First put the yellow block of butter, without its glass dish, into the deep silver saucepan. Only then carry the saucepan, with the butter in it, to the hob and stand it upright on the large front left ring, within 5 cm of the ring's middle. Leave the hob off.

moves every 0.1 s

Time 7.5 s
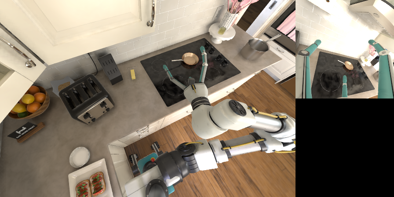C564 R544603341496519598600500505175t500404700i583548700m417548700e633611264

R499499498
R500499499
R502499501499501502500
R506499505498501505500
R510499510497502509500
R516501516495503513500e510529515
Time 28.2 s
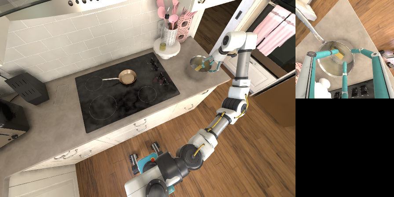C564 R617671398508597523435523427050t500469699i527516699m473516699e621649307

hold
hold
R499504498
R499512497
R500522497
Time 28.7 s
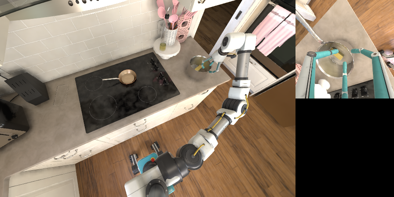C564 R617673398508597523435522427050t500469699i527516699m473516699e622650306

R501529496500501500500t500502500i498499500m502499500
R500533496t500504500i496498500m504498500
R500534496t500504500
R500530496t500504500i496498500m504498500
R500526496i496497499m504498499
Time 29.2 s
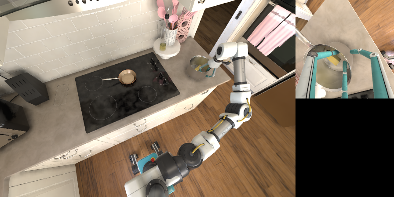C564 R618687397508597522435522428040t500474699i523513699m478513699e626652300

R501521496t500512497i484491495m516491495
R500517494t500503500i497498500m503498500
R501510493t500507501i496498502m504497502
R501505492t500505502
Rt500503501i497498501m503500501
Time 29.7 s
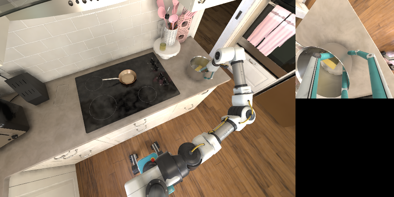C564 R618693395508597522435522428021t500484700i515509700m485507700e629653296

Rt500502499i497498499m504499499
Rt500513495i482490493m518491493
Rt500524491i471483486m530484486
Rt500528488i466480481m534482482
Rt500522490i468481482m525487486
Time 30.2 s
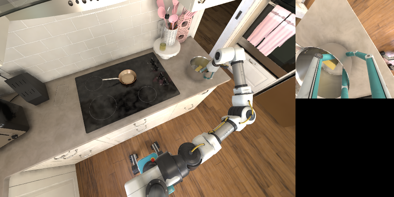C564 R618694395508597521435522427000t500493696i508505697m498500695e629652296

Rt500522490i467481482m526486486
Rt500522491
R500497498502500500500
hold
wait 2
R500491498
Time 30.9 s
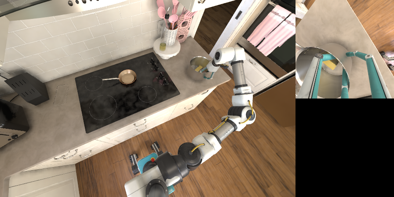C564 R618694395508597521435522427000t500494696i508505697m498501695e629652296

R499483498
R496469497
R490457495502499500500
R477455490502496500500
R463458485502493500500
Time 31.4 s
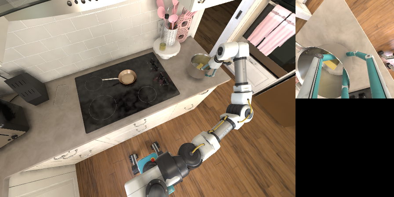C564 R616683393508597521435521427000t500495696i509506698m499502695e626652299

R448471480502490500500
R438482477502488500500
R433492475502488500500
R432495474502487501500
R432495474502487501500e496500506
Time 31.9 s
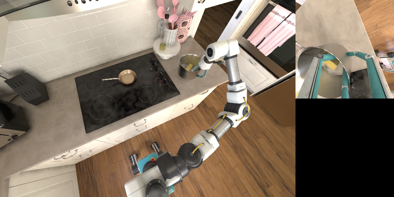C564 R594677386506597523447522418000t500495696i509506698m499502695e624653302

R433495474501487501500
R432495475501487501500
R432496475501488501500
R433496475501488502500
R433495475501488502500e483499518
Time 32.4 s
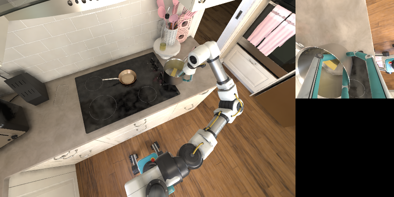C564 R563676375502597523464522409000t500495696i509506698m499502695e618653309

R433495475501487502500e483494517
R433495475502487501500e481487517
R433495474502487501500e481483516
R432496474501487501500e479483517
R433496474501487502500e476481517
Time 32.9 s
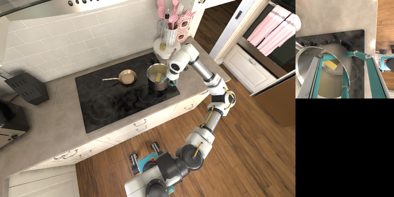C564 R535676366498597523482522404000t500495696i509506698m499502695e608648319

R433497475501487502500e471484519
R433497475501488502500e470483518
R433497475501488502500e465485519
R433497475501488502500e461487519
R433497475502487502500e460486517
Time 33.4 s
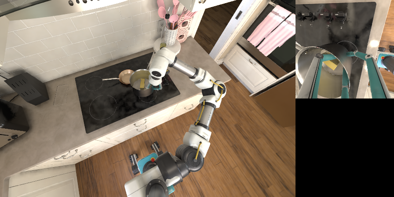C564 R506676356494597522500522402000t500495696i509506698m499502695e591640329

R433498475501487502500e457484515
R433498475501487502500e457485513
R434499475501488502500
R433499475501488502500
R433500475501487502500
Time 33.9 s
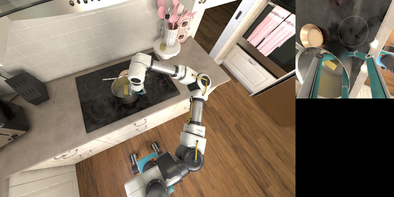C564 R478677346491598520518521404000t500495696i509506698m499502695e569634336

R433500475501487503500
R434500475502487503500
R434499475502488503500m525484485
R437501476501488502500
R442504478501489502500
